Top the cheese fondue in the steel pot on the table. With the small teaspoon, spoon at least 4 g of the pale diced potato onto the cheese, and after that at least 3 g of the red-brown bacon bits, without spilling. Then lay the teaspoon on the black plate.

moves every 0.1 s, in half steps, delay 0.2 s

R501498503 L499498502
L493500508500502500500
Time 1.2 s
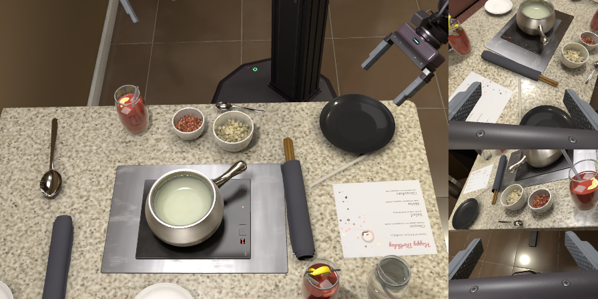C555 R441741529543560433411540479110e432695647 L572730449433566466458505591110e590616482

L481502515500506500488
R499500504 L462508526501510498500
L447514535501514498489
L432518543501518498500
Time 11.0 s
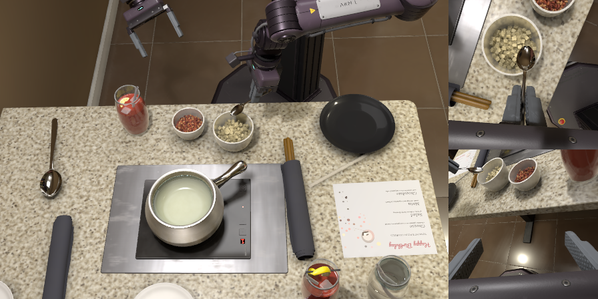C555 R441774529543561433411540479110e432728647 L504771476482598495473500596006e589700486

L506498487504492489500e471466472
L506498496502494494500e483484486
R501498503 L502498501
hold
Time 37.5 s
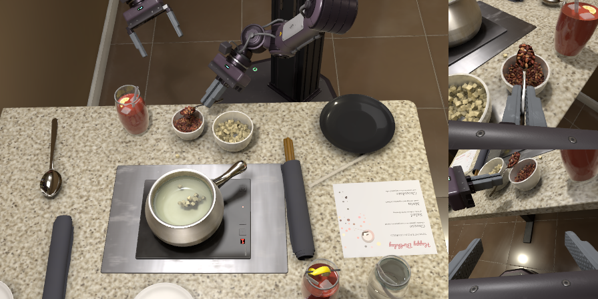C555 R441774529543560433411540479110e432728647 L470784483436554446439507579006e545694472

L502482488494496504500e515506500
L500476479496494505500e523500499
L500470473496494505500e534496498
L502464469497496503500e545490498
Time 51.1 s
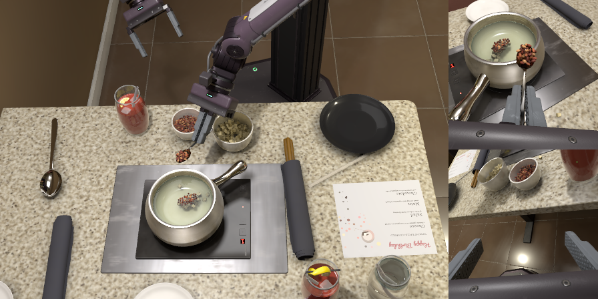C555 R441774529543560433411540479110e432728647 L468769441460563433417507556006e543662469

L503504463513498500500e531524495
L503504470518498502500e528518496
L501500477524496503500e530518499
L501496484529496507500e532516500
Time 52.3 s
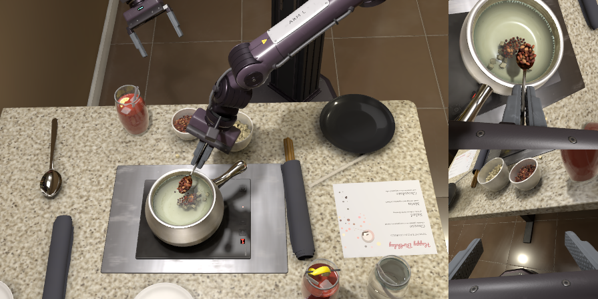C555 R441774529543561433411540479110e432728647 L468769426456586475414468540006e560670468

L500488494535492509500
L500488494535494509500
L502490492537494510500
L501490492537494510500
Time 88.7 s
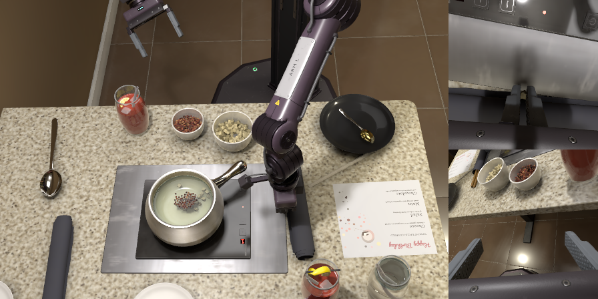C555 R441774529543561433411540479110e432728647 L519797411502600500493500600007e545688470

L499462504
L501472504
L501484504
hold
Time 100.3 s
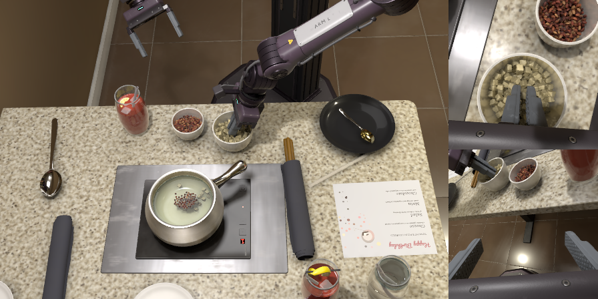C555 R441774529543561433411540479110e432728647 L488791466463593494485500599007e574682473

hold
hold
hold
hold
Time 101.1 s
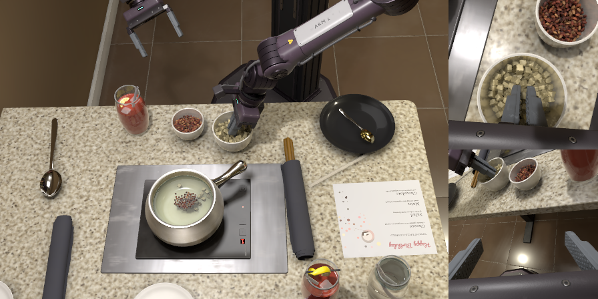C555 R441774529543561433411540479110e432728647 L488791466463593494485500599007e574682473

hold
hold
hold
hold
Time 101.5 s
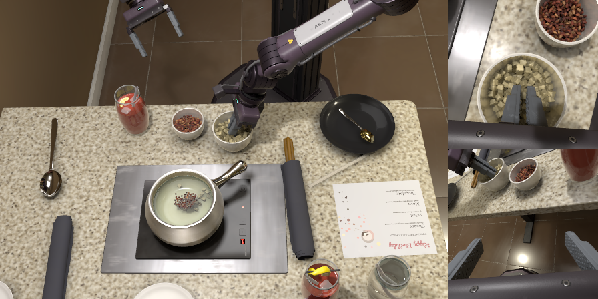C555 R441774529543561433411540479110e432728647 L488791466463593494485500599007e574682473

hold
hold
hold
hold
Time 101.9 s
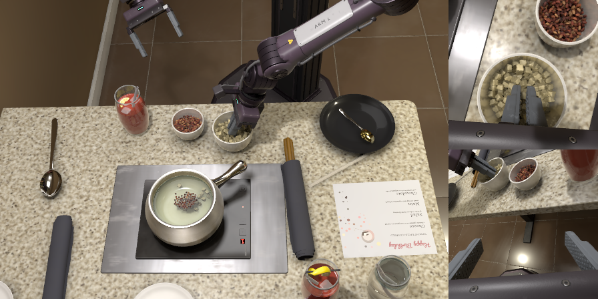C555 R441774529543561433411540479110e432728647 L488791466463593494485500599007e574682473

hold
hold
hold
hold
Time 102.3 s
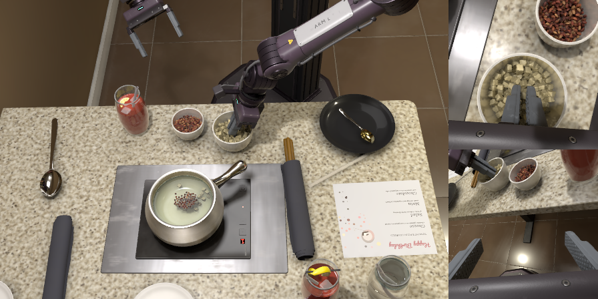C555 R441774529543561433411540479110e432728647 L488791466463593494485500599007e574682473

hold
hold
L501498503500500500515
hold
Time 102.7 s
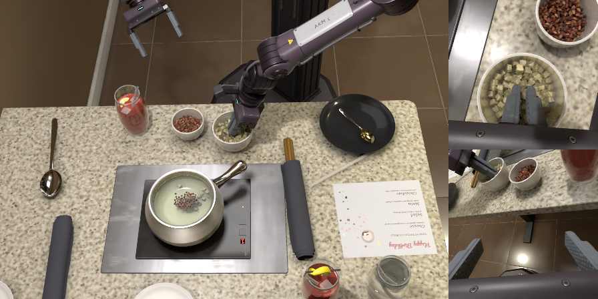C555 R441774529543561433411540479110e432728647 L488791466463593494485500599007e574682473

hold
hold
hold
hold
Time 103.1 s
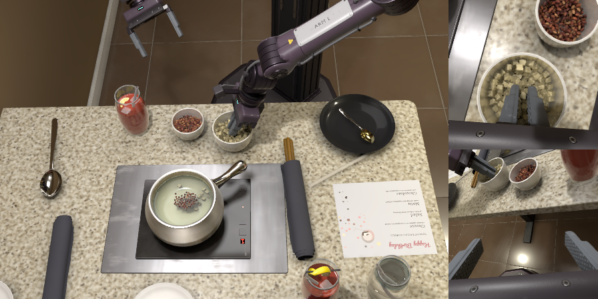C555 R441774529543561433411540479110e432728647 L488791466463593494485500599018e574682473

hold
L501492503
L504482501
L508468502499498502500
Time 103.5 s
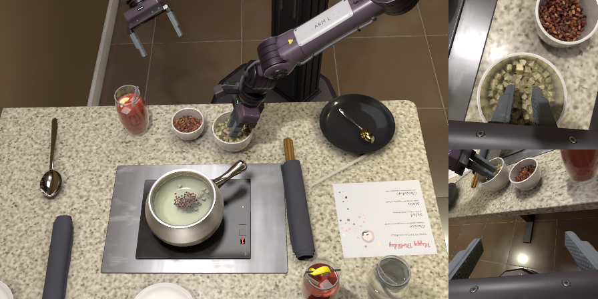C555 R441774529543561433411540479110e432728647 L488791466463593494485500599022e574682473

L513452504499498502503
L517436507498496506500
L520424511496494513504
L525416514496490520500
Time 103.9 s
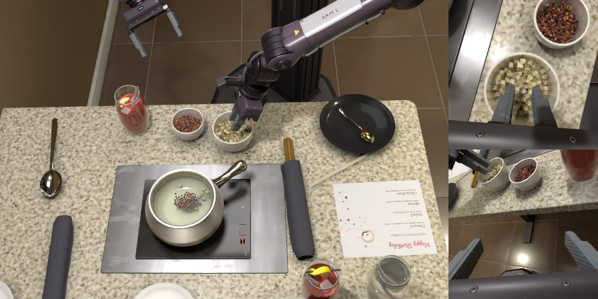C555 R441774529543560433411540479110e432728647 L490782467462592493484500599022e579679474

L530412518495486523503
L530412518495486523500
L528414517495488523500
L523428514495490522500
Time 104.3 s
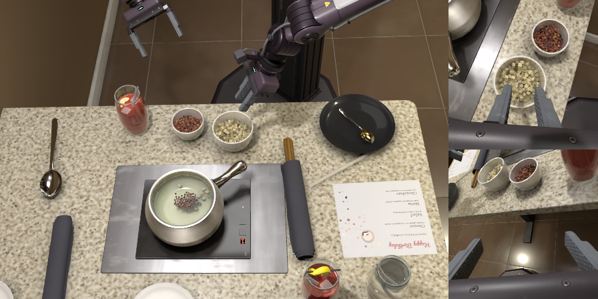C555 R441774529543560433411540479110e432728647 L495766469451586487476501597029e597673483

L515450511495492515500e544492552
L508472507498496508500
L503488503
hold
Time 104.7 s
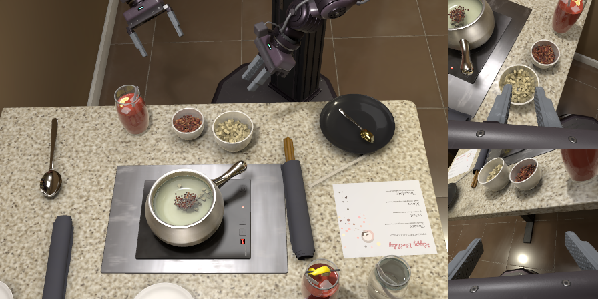C555 R441774529543560433411540479110e432728647 L500750472440577479468501595029e611668498

hold
hold
hold
hold
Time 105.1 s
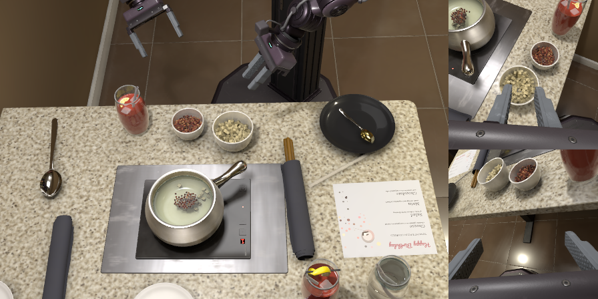C555 R441774529543561433411540479110e432728647 L500750472440577479468500595029e612668499

L501500503
hold
hold
hold
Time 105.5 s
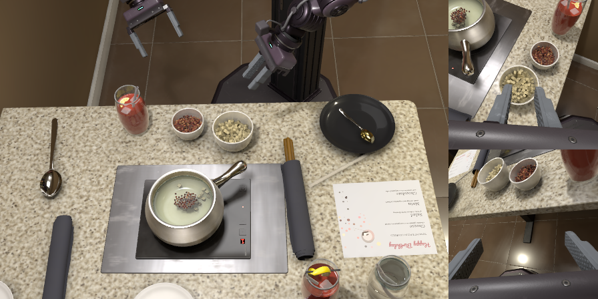C555 R441774529543561433411540479110e432728647 L500750472440577479468500595029e612668499

L501498503
hold
hold
hold
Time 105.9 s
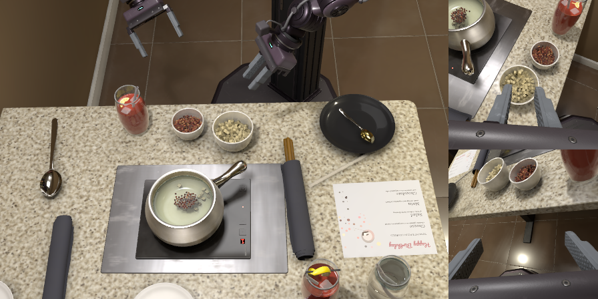C555 R441774529543561433411540479110e432728647 L500750472440577479468500595029e612668499

hold
hold
hold
hold
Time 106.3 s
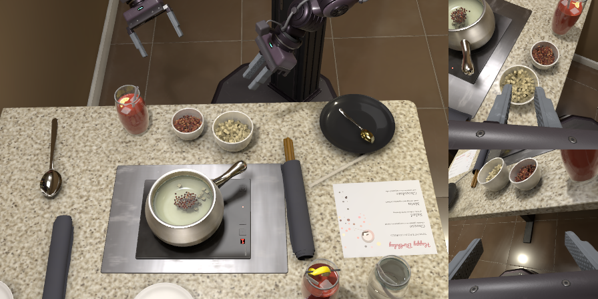C555 R441774529543561433411540479110e432728647 L500750472440577479468500595029e612668499

hold
hold
hold
hold
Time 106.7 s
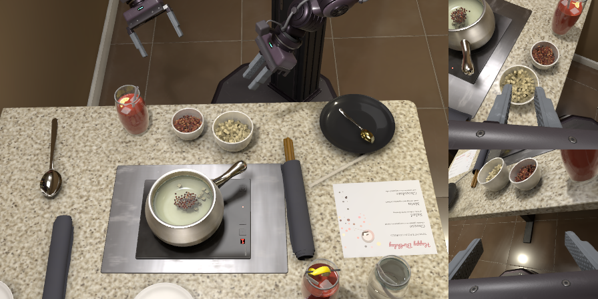C555 R441774529543561433411540479110e432728647 L500750472440577479468500595029e612668499

hold
hold
hold
hold
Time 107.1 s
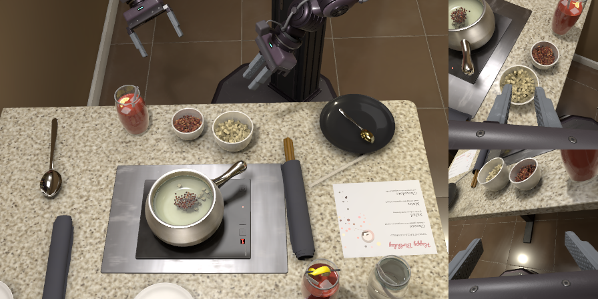C555 R441774529543561433411540479110e432728647 L500750472440577479468500595029e612668499

done
